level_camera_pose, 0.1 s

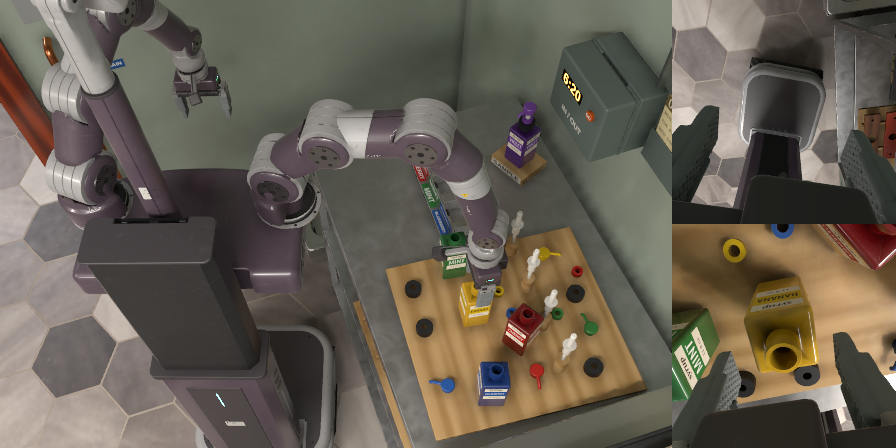R 194 1351 707, 0 100 0, 16 0 -99, 72. L -408 1267 1157, 0 100 0, 100 0 -3, 94. Base. Camera 1511, -7 84 54, 100 8 0
R549838427500600500516500401072 L398817539500600500600500497094 B500500500

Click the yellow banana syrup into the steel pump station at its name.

R549843427500600500516500401072
